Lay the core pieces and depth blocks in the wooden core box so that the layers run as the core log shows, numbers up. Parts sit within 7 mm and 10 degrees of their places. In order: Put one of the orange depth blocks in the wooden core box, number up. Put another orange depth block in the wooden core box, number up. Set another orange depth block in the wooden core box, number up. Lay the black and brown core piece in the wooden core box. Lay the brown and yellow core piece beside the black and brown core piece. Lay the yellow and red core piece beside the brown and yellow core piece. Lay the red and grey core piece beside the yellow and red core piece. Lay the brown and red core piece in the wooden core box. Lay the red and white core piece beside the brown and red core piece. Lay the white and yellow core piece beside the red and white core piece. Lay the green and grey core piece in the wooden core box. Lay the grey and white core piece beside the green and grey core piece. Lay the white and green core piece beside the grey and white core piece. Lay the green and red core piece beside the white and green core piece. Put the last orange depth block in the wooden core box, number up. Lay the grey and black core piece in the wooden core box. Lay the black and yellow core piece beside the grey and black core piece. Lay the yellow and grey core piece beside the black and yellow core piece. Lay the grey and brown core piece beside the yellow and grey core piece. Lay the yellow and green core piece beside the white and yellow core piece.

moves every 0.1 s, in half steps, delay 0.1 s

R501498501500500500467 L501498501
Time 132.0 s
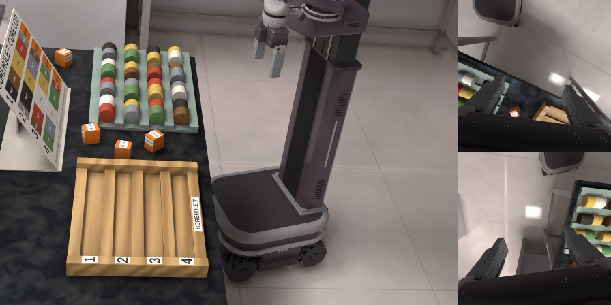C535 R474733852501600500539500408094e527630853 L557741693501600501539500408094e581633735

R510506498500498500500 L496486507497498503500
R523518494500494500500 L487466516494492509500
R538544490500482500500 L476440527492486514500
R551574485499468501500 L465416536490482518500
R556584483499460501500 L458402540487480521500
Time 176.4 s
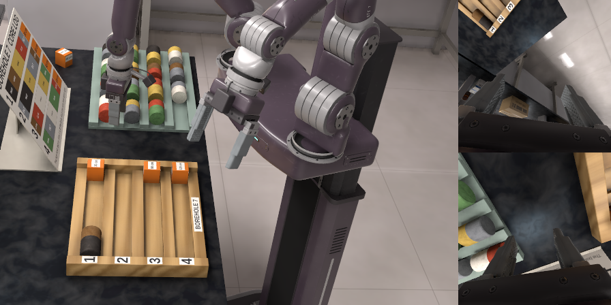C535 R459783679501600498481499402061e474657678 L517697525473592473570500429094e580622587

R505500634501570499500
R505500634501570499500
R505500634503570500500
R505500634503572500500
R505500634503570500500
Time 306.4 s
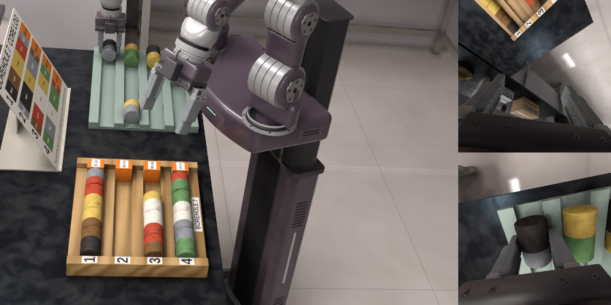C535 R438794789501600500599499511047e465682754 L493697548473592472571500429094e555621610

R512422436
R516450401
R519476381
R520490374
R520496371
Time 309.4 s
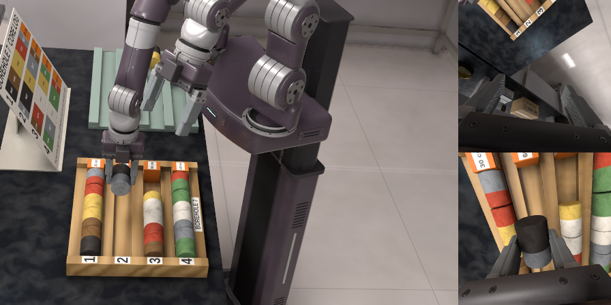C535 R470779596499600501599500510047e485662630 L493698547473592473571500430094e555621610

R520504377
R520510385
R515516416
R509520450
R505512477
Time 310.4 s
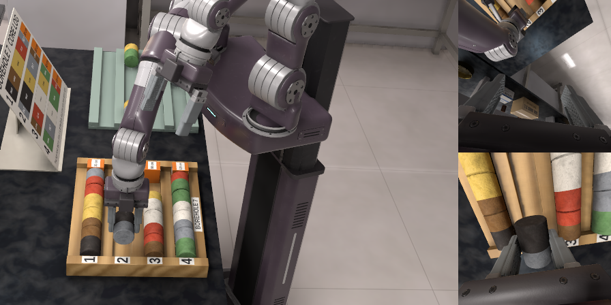C535 R476783563499600501599501510047e491685617 L493698547473592473571500429094e555621610

R501496504
R500496506
hold
hold
hold
R500510503499500499500
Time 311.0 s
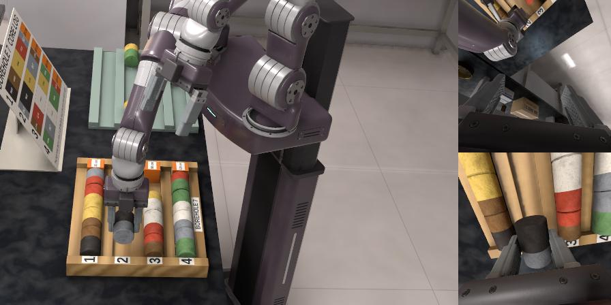C535 R476783563499600501599501510047e491685617 L493698547473592473571500429094e555621610

R501524504
R501538504500500497500
R501548501
R500548503
R501540501
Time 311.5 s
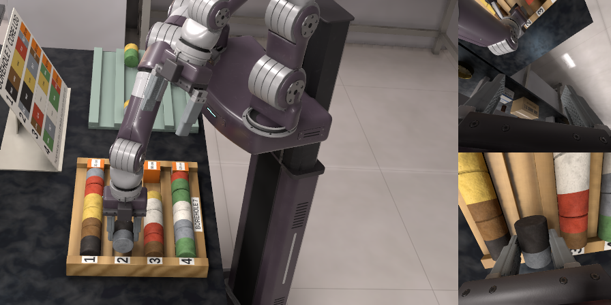C535 R476792564500600501599499510047e490692616 L493698547473592473571500429094e555621610

R501526499
R501510496
R501500496
R503498500499500501500
hold
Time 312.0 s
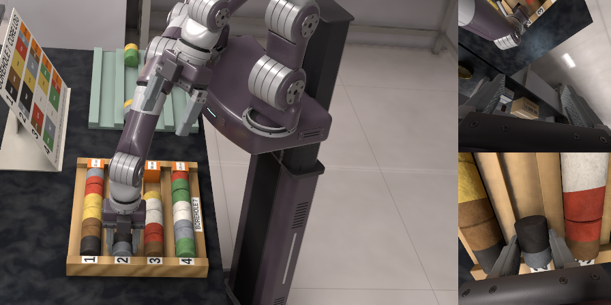C535 R476799562500600501599500510047e490699616 L493698547473592473571500429094e555621610

hold
R500498503500500500515
hold
hold
hold
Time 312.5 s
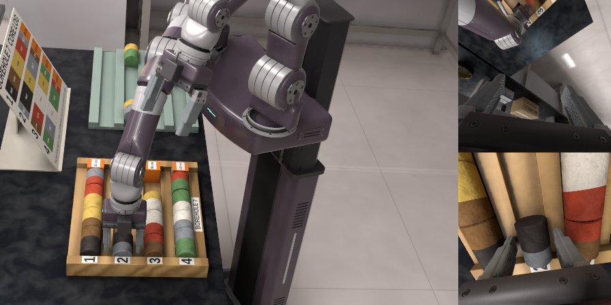C535 R476799562500600501599500510062e491699616 L493698547473592473571500429094e555621610

R501496501
R501480501
R501458507
R496438527
R492430554500506500500
R488446586500518500500
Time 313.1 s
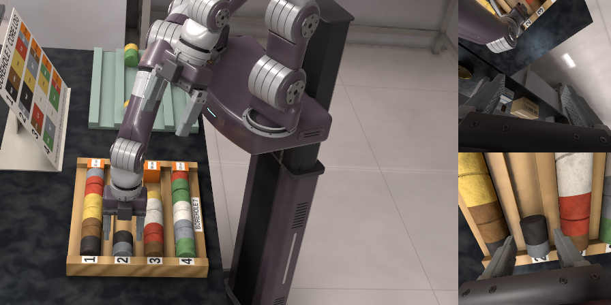C535 R475789566499600500600501510062e490690617 L493698547473592473571500429094e555621610

R484470613501530499500
R483488626501546499500
R483496629503560500500
R486498629503568500500
R488498629501572499500e469456540 Le500498500
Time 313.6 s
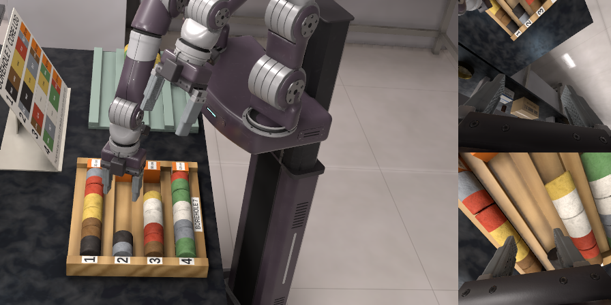C535 R471783596500600500595500470062e485666628 L493698547473592473571500429094e555621610

R490500630501574499500
R488500629501572499500
R490500630501572499500
R491500629503572500500
R493500619503566500500
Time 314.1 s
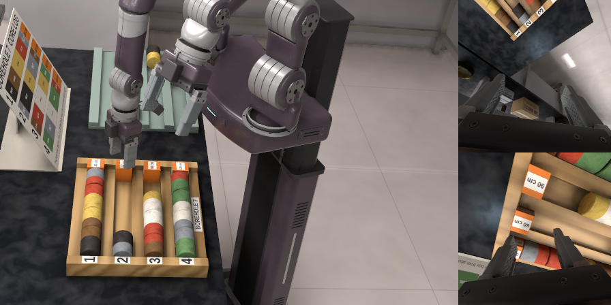C535 R467783631500600499554499416062e476657641 L493698547473592473571500429094e555621610

R497502606501560499500
R500504609500560500500
R500502617500566500500
R497500626503570500500
R498500630503572500500
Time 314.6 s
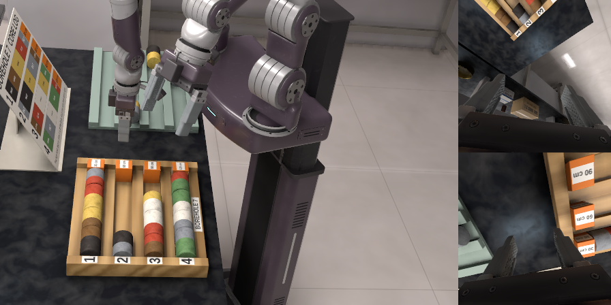C535 R466783661501600499497499400062e464656658 L493698547473592473571500429094e555621610

R501500630503572500500
R503500629503572500500
R504500627504572501500
R505498626504572501500
R508498626503572500500
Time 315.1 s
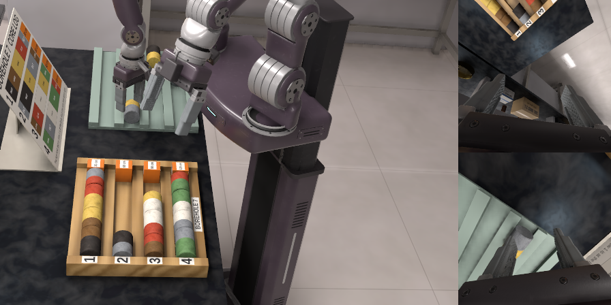C535 R465783696501600499435499424062e454657693 L493697548473592473571500429094e555621610

R508500626503574500500
R510500627506570500500
R510498627504560499500
R508498626504548499500
R511498626503532500500
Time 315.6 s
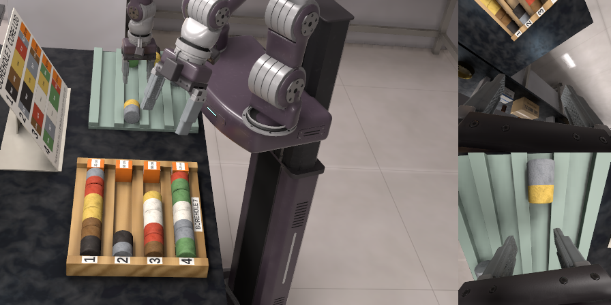C535 R467783730500600499403500477062e465656729 L493697548473592473571500429094e555621610

R511500614501516501500
R509500599503506500500
R509500588
R512498593
R515496610
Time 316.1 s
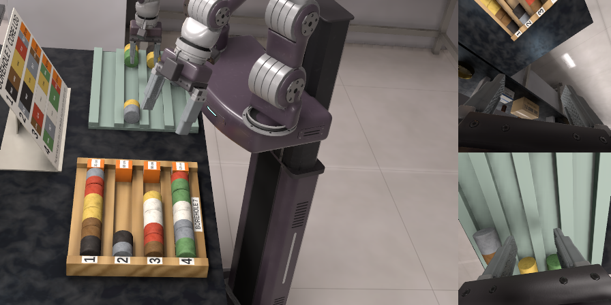C535 R469784758500600499401500488062e477657744 L493697548473592473571500429094e555621610

R518498621
R520504623
R518508604
R513512572
R509512540
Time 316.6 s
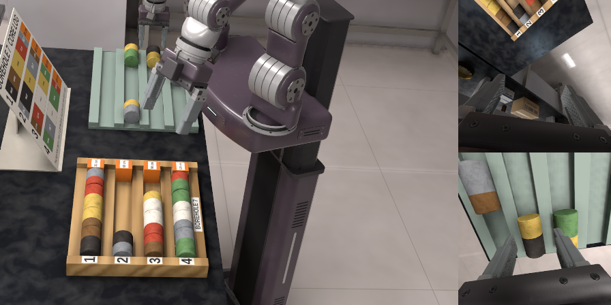C535 R473785788500600499401500488062e485665756 L494697548473592473571500429094e555621610

R504506516
hold
hold
hold
hold
hold
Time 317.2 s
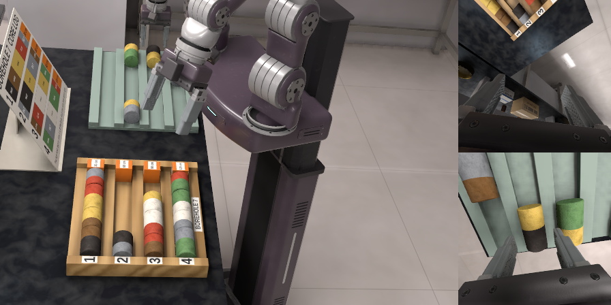C535 R474786792501600500401501488062e486668759 L493697548473592472571500429094e555621610

R500498497
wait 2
R500498497
hold
R501500499
R503514497500502500500
R506532494
